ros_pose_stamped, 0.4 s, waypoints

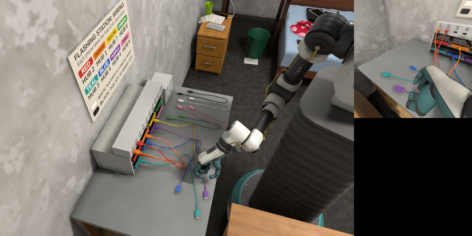R 409 -314 839, 42 30 -86, 58 -81 0, 10, tips 17 29 107, 17 65 108, 7 43 75, -10 40 66, -21 39 60. Base. Camera 858 -117 1768, -52 -39 -76, -61 79 0
pose: {position: {x: 0.4089, y: -0.3140, z: 0.8388}, orientation: {x: -0.917, y: -0.295, z: -0.256, w: 0.083}}
gripper: {position: 0.0099}
thumb: {thumb_x: 0.0170, thumb_y: 0.0293, thumb_z: 0.1067}
index: {index_x: 0.0174, index_y: 0.0654, index_z: 0.1076}
middle: {middle_x: 0.0066, middle_y: 0.0431, middle_z: 0.0746}
ring: {ring_x: -0.0097, ring_y: 0.0398, ring_z: 0.0659}
little: {little_x: -0.0210, little_y: 0.0388, little_z: 0.0599}
base: {forward: 0.0000, left: 0.0000, turn_left: 0.000}

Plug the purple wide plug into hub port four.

pose: {position: {x: 0.4106, y: -0.3138, z: 0.8351}, orientation: {x: -0.917, y: -0.296, z: -0.256, w: 0.083}}
gripper: {position: 0.0103}
index: {index_x: 0.0170, index_y: 0.0655, index_z: 0.1076}
middle: {middle_x: 0.0066, middle_y: 0.0432, middle_z: 0.0748}
ring: {ring_x: -0.0097, ring_y: 0.0398, ring_z: 0.0657}
little: {little_x: -0.0208, little_y: 0.0387, little_z: 0.0600}
base: {forward: 0.0002, left: -0.0005, turn_left: 0.000}
